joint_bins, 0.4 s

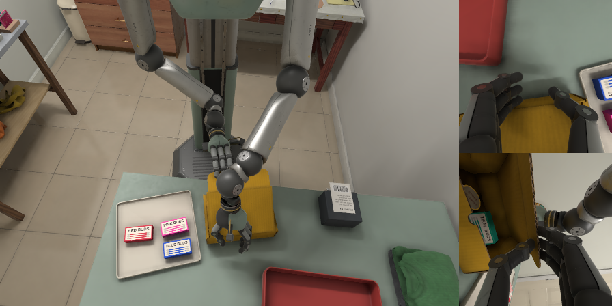R joints -3 5 -65 73 64 13 20, 480 5 169, 100 7 4, -4 -1 100, 0, tips 0 -8 144, 23 8 146, 0 8 147, -23 7 147. L joints 38 1 -51 52 -13 -58 138, 682 22 82, 47 4 -88, -18 -97 -14, 44, tips 0 31 145, 23 -30 146, 0 -30 146, -23 -30 146. Torso joints 923. Base. Camera 883 -53 942, -53 9 -84, 9 99 6

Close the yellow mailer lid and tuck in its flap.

132 124 130 119 124 129 131 1 128 128 128 128 128 128 128 128 128 128 128 128 129 126 126 119 132 135 126 92 128 128 128 128 128 128 128 128 128 128 128 128 128 128 128 128
